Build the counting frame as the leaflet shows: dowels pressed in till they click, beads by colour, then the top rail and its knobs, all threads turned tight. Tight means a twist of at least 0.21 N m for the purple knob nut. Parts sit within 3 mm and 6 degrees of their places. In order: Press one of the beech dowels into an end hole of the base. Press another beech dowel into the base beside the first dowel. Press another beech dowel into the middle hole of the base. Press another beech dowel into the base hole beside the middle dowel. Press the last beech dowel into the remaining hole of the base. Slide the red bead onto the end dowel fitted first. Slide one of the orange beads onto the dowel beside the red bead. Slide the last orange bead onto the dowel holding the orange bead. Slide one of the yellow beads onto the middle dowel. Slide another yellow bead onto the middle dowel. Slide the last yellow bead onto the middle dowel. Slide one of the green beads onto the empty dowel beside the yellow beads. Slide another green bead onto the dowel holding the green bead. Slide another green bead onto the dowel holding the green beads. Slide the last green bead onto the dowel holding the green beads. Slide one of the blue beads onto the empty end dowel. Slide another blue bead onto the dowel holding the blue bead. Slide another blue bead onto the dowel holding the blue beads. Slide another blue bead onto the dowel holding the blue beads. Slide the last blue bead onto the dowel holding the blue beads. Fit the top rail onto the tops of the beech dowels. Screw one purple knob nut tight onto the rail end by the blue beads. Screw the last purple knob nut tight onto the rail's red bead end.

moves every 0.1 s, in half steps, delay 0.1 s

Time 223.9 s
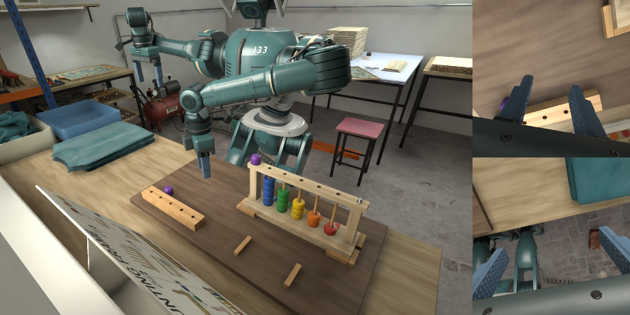C532 R420567494501600501421500562110e406539562 L473608401501600499543499410044e542533383

L416544517500456502500
L416544517500458500500
L421540516498460500500
L429538514498464500500
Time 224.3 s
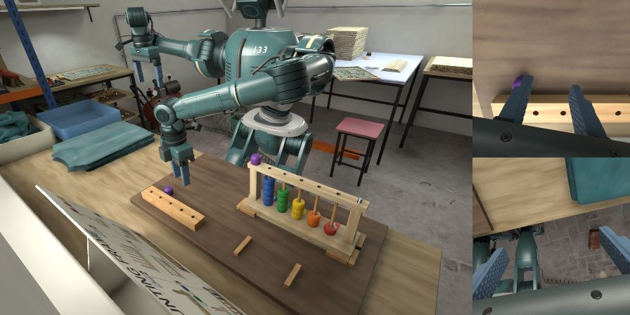C532 R420567494500600501421500562110e406539562 L457617404501600499566499425044e529539388

L445528510499472502500
L465518507500482502500
L484508502500490502500
hold
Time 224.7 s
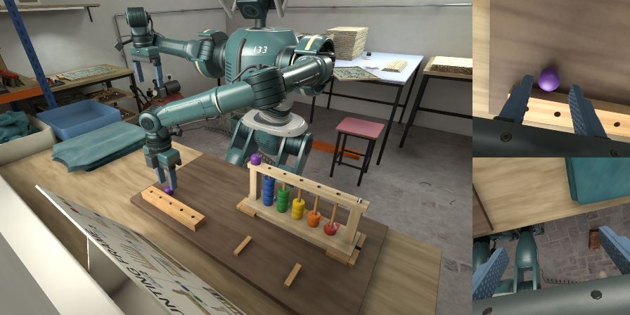C532 R420567494501600501421500562110e406539562 L447622406501600499579499439044e517544394

L500500498
hold
L500502498
L500514500
L500526500500502498500
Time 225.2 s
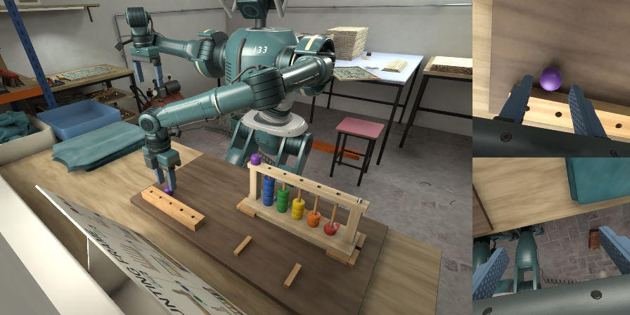C532 R420567494501600501421500562110e406539562 L447623406500600499579499439044e517545395

L500532500
L500528500500500500491
L500520500
L500510500
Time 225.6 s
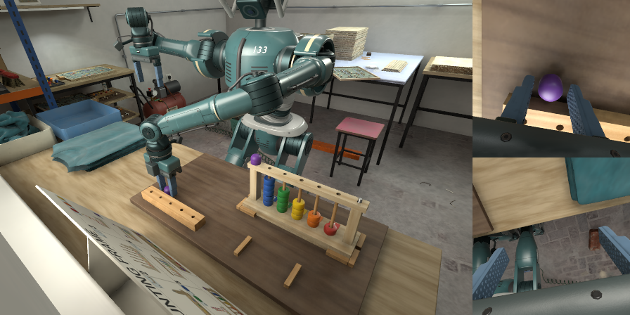C532 R420567494501600501421500562110e406539562 L447629406501600499579499439037e516548395

L500504500
hold
L500500500500500500488
hold
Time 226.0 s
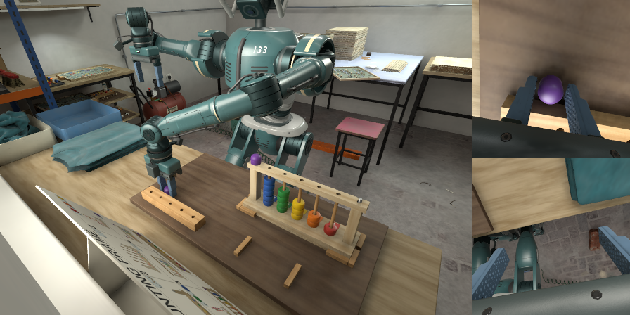C532 R420567494501600501421500562110e406539562 L447629406501600499579499439031e516549395

hold
hold
L500500500500500500494
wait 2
L502482500
L505462497500496500500
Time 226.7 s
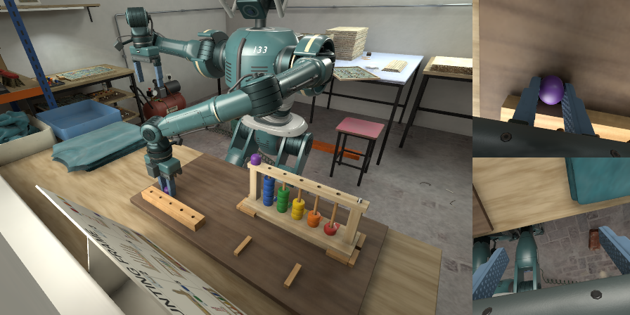C532 R420567494501600501421500562110e406539562 L447629406501600499579499439027e516549395

L522442488500486500500
L541434481500476500500
L561438472500464500500e563448463
L574450467500456500500e571452463
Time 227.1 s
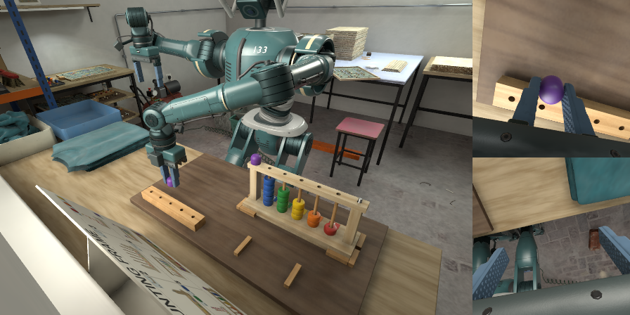C532 R420567494501600501421500562110e406539562 L455616403500600498588499453027e525539389

L579460463502452500500e578458466
L581466463501452498500
L583472462500452498500
L583474462500450498500
